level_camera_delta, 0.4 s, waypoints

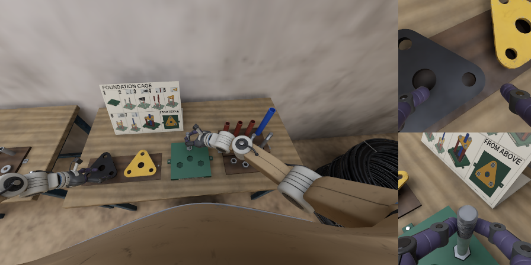R -52 633 382, -63 61 47, 59 -2 81, 13, tips 0 -13 145, 0 16 146. L -467 703 218, 33 85 42, 90 -14 -42, 80, tips 0 49 146, 0 -48 147. Base. Head -5 57. Camera 774, 0 84 54, 100 0 0

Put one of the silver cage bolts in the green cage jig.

R500500500500500500511t500492500i500507500 L500500500500500500501t500500499i500500500 B500500500 E500499
